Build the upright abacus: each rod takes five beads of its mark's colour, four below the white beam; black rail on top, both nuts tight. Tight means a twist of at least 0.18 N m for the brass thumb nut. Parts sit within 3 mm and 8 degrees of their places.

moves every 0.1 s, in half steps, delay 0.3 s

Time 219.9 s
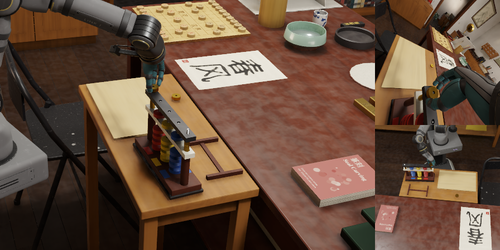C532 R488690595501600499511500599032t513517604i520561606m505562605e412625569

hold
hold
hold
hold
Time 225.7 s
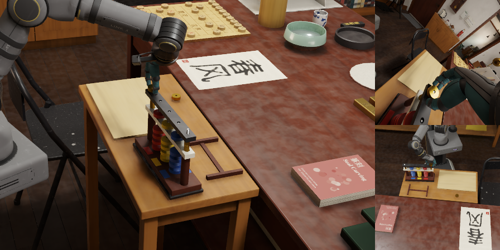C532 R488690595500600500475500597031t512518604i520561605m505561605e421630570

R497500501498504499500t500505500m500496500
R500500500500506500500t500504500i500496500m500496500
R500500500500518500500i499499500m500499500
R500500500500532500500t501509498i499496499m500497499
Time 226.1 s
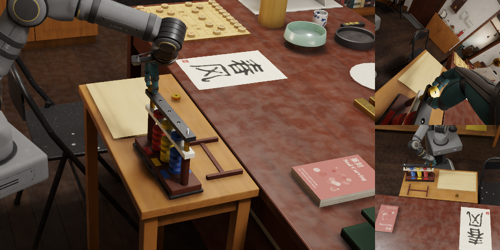C532 R488690595500600500476500597024t512521604i520557605m505558605e421630570

R500500500500554500500t502515495i499493498m500494497
R500500500500570500500t502516495i499493498m500492497
R500500500500580500500t502517495i499492498m500491497
R501498503500584500500t502516495
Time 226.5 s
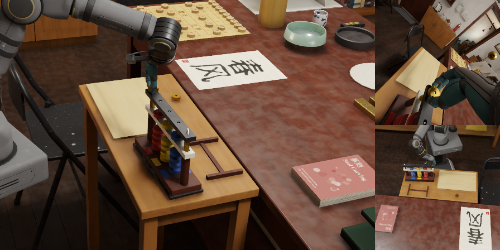C532 R488690595500600500488500599021t512523604i520555605m505557605e418628569

R501498503500584500500
R502498501500582500500
R502498501501570498500
R502498501501556498500
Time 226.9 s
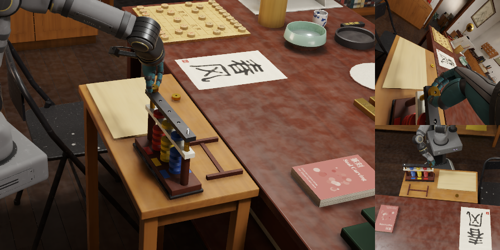C532 R488691595500600500536500593020t512524604i520555605m505557605e407624568

R502498501500546500500
R502498501500542500500
R502498501500540500500
R502500501500540500500
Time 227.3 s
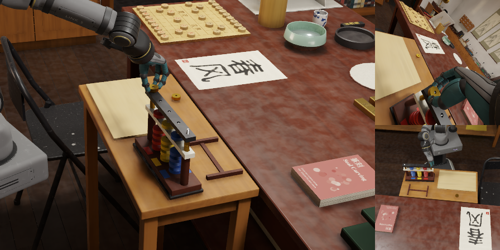C532 R488690595500600500571500570020t512524604i521555605m506557605e397621566

R503500499500540500500
R503500499500540500500
R503498499500540500500
R503498499500540500500t505516496m499490497
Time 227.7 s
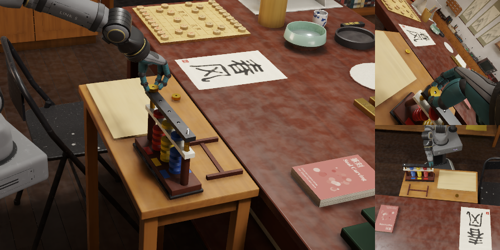C532 R488691596500600500586500551020t511524604i521554605m506558605e394621565

R503498499499540502500
R503500499499540502500
R503500499500540500500t506515495i498494498
R501500496500538500500t507514496m499492497
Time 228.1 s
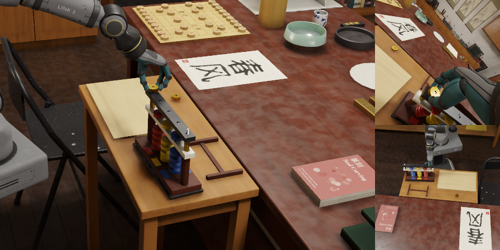C532 R488690596500600500596500529020t510524604i521554605m506558605e392621564

R501500496500528500500t507512497i499496499
hold
hold
Rt508512497
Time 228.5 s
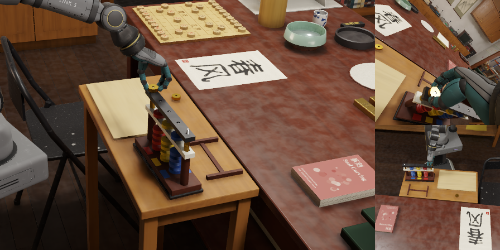C532 R488690596500600500600500506020t510523604i520554605m506558605e392621565

R501500498
R501500498500504500500
R501500498500516500500
R501500498500530500500
R503500499499540502500
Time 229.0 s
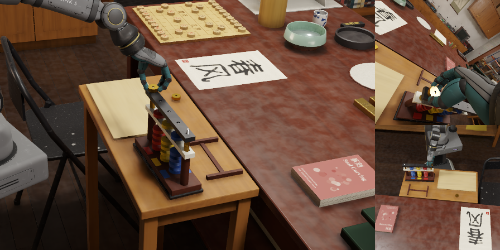C532 R488690596500600500600500503020t511523604i521554605m505558605e392621566

R503500499500542500500
R501498498500530500500
hold
R501500496
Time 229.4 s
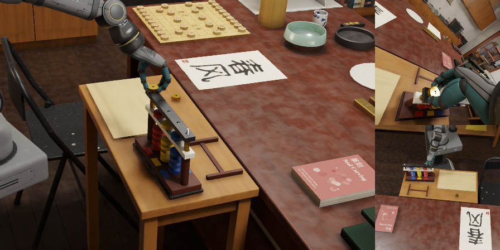C532 R488690596500600500599500486020t511523604i522554605m505558605e393621566

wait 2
R501500496499500502500t505506499i498498499m500496499
R501500496499498502500t500501500i500499500m500500501
R501500498499496502500t500499500i500501500m500501500
R500500500500496500500t500499500i500501500m500503500
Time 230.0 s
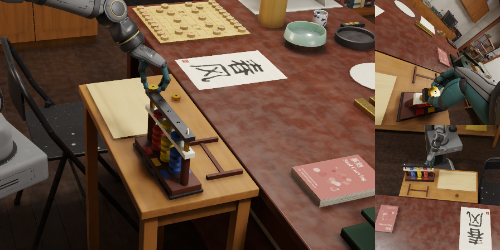C532 R488690596501600500597499477020t510523604i522554605m505558605e394621567

R500500500500496500500t500498500i500501500m500503500
R500500500500496500500t500498500i500502500m500503500
Rt501493500i500508500m500506500
Rt502494500i499507500m500504500
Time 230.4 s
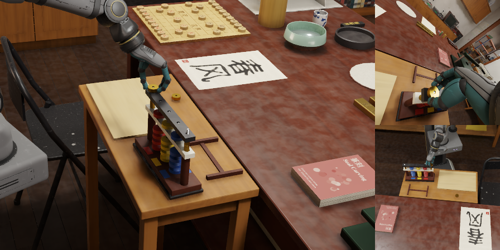C532 R488690596500600499598500479024t510521605i522557606m505559605e394621567

Rt502496500i498504500m500502500
Rt502499500
hold
R502496501
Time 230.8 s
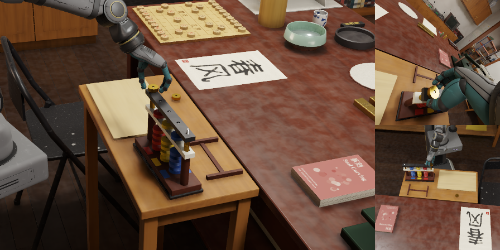C532 R488690596500600499598500481035t511516605i522563606m505564605e393621567

R502480501
R504468508500498500500t500499500i500501500
R508478534500494500500
R515504562500488500500
R521530585500476500500
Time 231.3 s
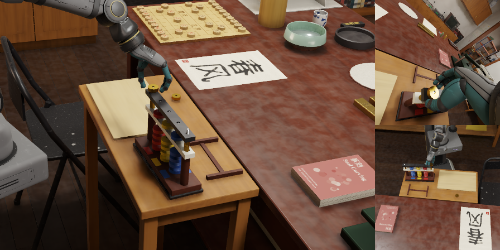C532 R488690596500600499598500481036t512515605i520564606m505564605e393621567

R522544594502466501500
R522550594502460501500
R522552594502458501500
R522552594501456498500
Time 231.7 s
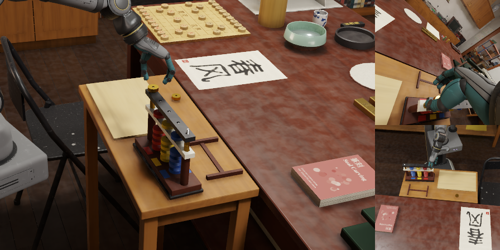C532 R490688604500600499599500488037t512514605i520564606m505564605e397621569

R522552594501456498500
R522552594503456499500
R522552592502456501500
R522552592502456501500
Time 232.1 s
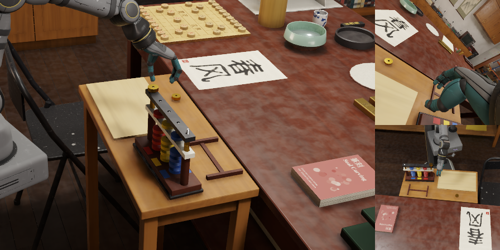C532 R494698621500600499599501513038t512514605i520564606m505564605e407624574

R521550591502456501500
R522550594503456499500m500501500
R522552594503458499500
R521556591503466499500
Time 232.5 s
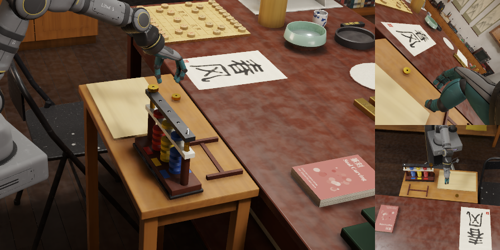C532 R498707638499600499592501539038t512514605i520564606m505564605e418630580

R519560584503476499500
R514562559503486499500
R508558532
R504538512
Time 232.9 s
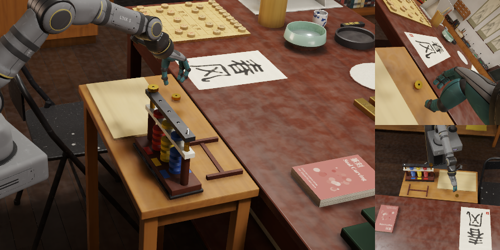C532 R501716654499600500580501560038t512514605i520564606m505565606e430640585

hold
R500502500500500500500
hold
hold
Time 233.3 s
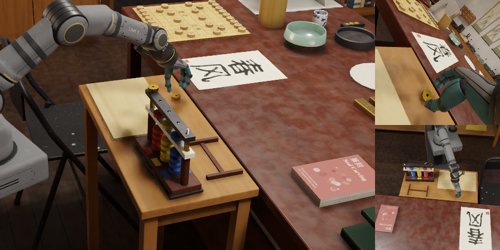C532 R503726662500600500576500565038t512514605i520564606m505565606e435649590

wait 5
R503512499
R503524497
R503532497
R503532499t500503500i500497500m500497500
